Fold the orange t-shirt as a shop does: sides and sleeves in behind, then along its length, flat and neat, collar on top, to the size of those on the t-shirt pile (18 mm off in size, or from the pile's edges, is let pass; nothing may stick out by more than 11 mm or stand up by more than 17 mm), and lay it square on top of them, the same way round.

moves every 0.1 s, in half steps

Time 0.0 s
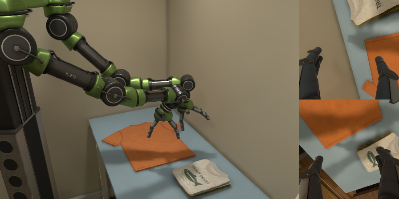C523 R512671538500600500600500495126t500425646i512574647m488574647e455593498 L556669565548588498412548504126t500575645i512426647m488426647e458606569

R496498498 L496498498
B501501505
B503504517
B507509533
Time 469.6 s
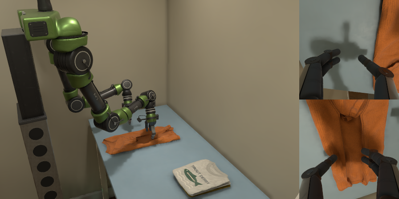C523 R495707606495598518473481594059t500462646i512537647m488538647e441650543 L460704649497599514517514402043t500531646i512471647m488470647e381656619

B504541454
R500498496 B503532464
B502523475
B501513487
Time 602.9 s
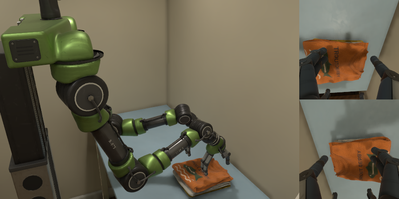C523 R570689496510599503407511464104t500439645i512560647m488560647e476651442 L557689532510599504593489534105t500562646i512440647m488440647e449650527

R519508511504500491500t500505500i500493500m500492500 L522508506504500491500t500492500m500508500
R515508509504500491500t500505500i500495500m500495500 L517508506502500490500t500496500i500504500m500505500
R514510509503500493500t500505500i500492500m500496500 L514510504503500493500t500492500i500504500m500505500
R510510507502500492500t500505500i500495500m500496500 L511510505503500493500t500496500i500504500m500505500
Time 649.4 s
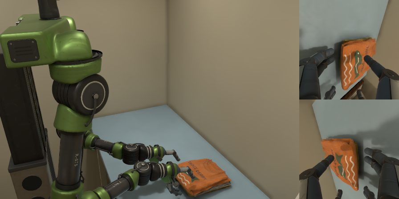C523 R532701483561576523429565473075t500453646i512545647m488545647e429653403 L519701516561576522572435526074t500546646i512455647m488455647e396656536

R503480499495500511500i500504500m500504500 L501480503497500512500
R503478499494500513500t500494500i500506500m500506500 L503480503496500514500t500506500i500494500m500494500
R504476500493500515500t500496500i500504500m500504500 L502478505494500513500
R506476501495500515500t500494500i500506500m500506500 L504476506493500515500t500506500i500494500m500494500
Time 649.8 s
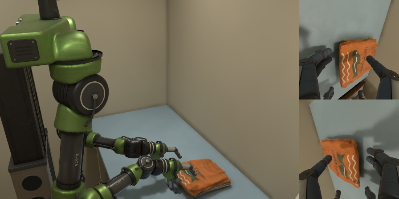C523 R533698482555581520424559471086t500448646i512551647m488551647e429653404 L520698517555581520576441528086t500552646i512449647m488449647e397656535

R508476502495500515500i500504500 L504474506494500517500
R508478502494500517500t500494500i500506500m500506500 L507476508494500517500t500505500i500494500m500494500
R510478502492500516500 L508478506494500517500t500505500i500495500m500495500
R512480503492500516500t500495500i500505500m500505500 L510480507492500516500t500505500i500495500m500495500
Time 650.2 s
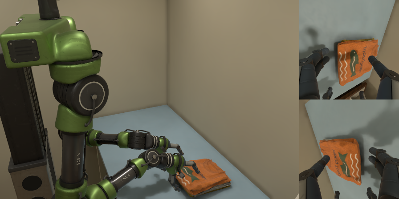C523 R535694483547587517419550469098t500442646i512557647m488557647e431654408 L521694518547587517582450529098t500558646i512443647m488443647e399656533

R512482503492500516500t500496500i500504500m500504500 L510482507494500517500t500505500i500495500m500495500
R514484504494500517500t500496500i500504500m500504500 L514484509495500515500
R515488505494500517500t500496500i500504500m500504500 L515486509495500515500t500505499i500495499m500495499
R519488507495500515500t500496500i500504500m500504500 L517490510493500515500
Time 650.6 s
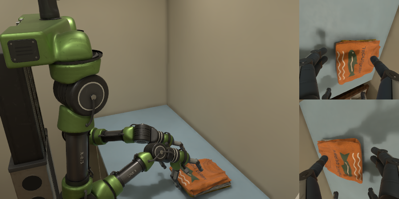C523 R537692484538591514414541468107t500437646i512562647m488562647e435656413 L523692519538591514586459531108t500563646i512438647m488438647e404657530

R523490508493500515500t500495500i500505500m500505500 L521490512493500515500t500504500i500495500m500496500
R526490510493500515500 L525490512493500515500t500503500i500497500m500497500
R530490512493500515500t500496500i500504500m500504500 L531488514495500515500t500503500i500497500m500497500
R534488511494500517500 L534488516494500517500t500503500i500498500m500497500
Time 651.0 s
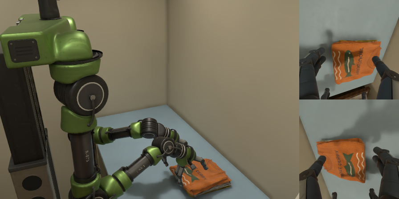C523 R542691485530595511411532466118t500432646i512567647m488567647e442657419 L528690521530595511589468532117t500567645i512434647m488434646e411657528

R538486513494500517500t500497500i500503500m500503500 L538488518494500517500t500504500i500496500m500496500
R542486515494500517500 L542488519494500517500i500497500
R545488517493500515500t500497500i500503500m500503500 L544488520495500515500t500503500i500497500m500497500
R549488518493500515500 L547488522495500515500
